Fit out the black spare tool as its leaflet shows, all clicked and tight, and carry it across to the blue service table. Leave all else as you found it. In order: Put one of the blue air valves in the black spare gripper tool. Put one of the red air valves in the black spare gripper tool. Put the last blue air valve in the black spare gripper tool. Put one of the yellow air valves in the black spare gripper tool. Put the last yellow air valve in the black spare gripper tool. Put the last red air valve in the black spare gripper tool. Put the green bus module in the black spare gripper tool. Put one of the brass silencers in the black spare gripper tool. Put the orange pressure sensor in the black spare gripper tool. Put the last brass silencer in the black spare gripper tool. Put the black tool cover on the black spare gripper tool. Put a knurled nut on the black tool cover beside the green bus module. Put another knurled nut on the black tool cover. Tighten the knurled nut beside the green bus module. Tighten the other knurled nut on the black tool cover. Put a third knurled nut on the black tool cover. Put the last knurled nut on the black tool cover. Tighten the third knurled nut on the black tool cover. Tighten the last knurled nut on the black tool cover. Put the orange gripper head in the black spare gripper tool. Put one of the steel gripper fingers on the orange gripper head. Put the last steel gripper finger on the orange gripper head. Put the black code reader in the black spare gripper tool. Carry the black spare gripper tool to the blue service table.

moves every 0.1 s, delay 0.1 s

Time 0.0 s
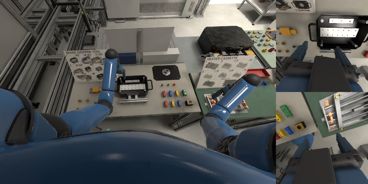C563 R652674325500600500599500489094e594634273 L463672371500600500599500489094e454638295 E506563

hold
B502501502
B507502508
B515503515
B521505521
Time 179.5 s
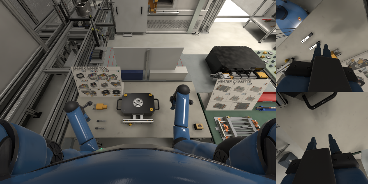C559 R572693337500600500526500597044e558650259 L406697312500600500434500575012e448651245 E500558

hold
L511499498499509501500
L522498497498519502500
L532498496498527504500
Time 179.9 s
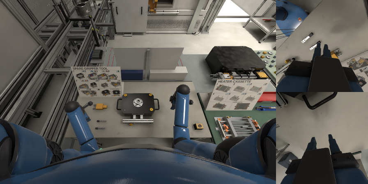C559 R572693337500600500526500597044e558650259 L410697311499600499441500581012e449651242 E500558

L541499494498534505532
L549500493498540506500
L553500494499544506500
L555500495501547506500
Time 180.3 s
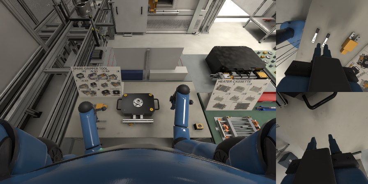C559 R572693337500600500526500597044e558650259 L425697309491600499484500599015e450650233 E500558

L556500495502547506500
L556501495502547506500
L557502496503547505500
L558505497505547504500
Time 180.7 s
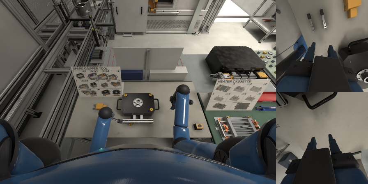C559 R572693337500600500526500597044e558650259 L450697307483598510552500585044e443648223 E500558

L558509497506546503500
L554514497505542502500
L548519496505537501500
L537522497504528500500
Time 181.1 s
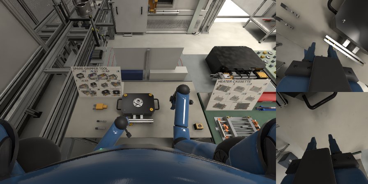C559 R572693337500600500526500597044e558650259 L474701305489595528595501533044e433648225 E500558

L525524498502519499500
L514523500501511499500
L507519500501505499500
L503511500
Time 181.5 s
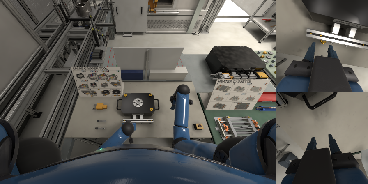C559 R572693337500600500526500597044e558650259 L486712304499594534600501501044e431648228 E500558

L501503500500501499500
hold
hold
L500509503500499500500
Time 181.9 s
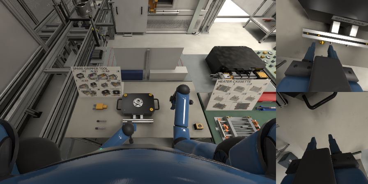C559 R572693337500600500526500597044e558650259 L487713304500594534600500499044e431648228 E500558

L500518506
L500521507500499500500
L499519506500499500500
L499511504500499500500
